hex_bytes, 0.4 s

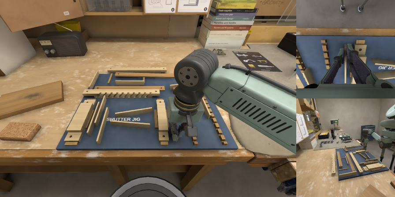R 99 382 228, 0 100 0, -100 0 -1, 5. Base. Head 0 44. Camera 432, 0 69 72, 100 0 0

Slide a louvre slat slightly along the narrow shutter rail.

8027F8801800800800D51800800800800800
